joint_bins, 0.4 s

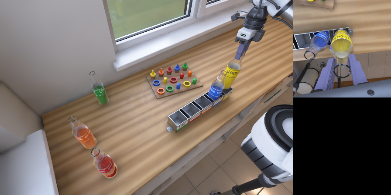R joints 104 100 -64 105 -71 114 -172, 509 -339 270, -6 1 -100, 0 -100 -1, 28. Torso joints 593. Base. Camera 320 323 661, 52 -39 -76, -63 -77 -4

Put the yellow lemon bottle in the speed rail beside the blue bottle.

130 126 127 131 126 127 128 1 128 128 128 128
